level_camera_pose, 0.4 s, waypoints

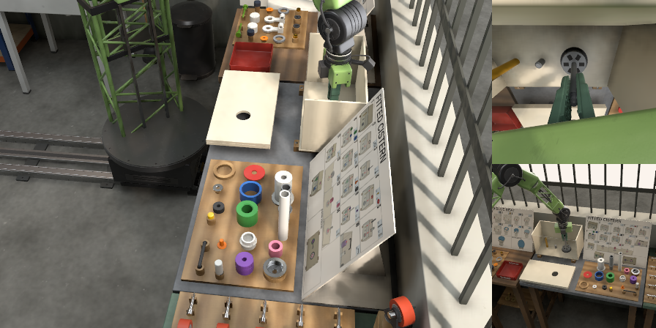R 215 907 1130, 0 100 0, 13 0 -99, 10. Base. Camera 1819, -1 71 70, 100 2 0
R554727532500600500513500401010 B500500500

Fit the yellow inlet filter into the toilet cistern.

R554725532500600500513500401022
